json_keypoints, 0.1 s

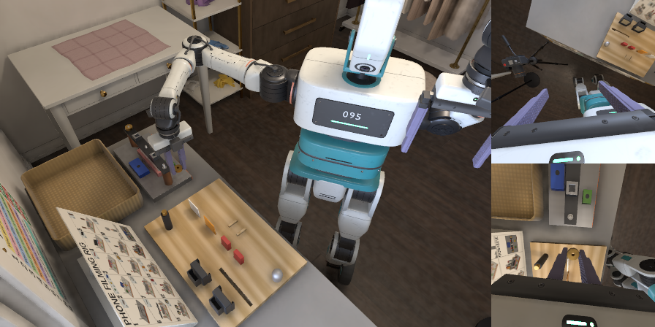R 264 -507 175, 0 0 -100, -81 58 0, 29. L 325 183 536, 0 0 -100, 0 -100 0, 128. Base. Camera 915 -40 1052, -63 -22 -75, -32 95 -1
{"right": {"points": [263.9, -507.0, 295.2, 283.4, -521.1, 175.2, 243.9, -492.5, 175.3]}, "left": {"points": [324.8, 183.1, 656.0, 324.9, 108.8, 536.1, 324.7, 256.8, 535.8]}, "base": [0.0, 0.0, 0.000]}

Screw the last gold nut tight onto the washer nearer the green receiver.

{"right": {"points": [252.9, -533.0, 301.6, 270.1, -541.4, 181.6, 235.1, -524.1, 181.7]}}
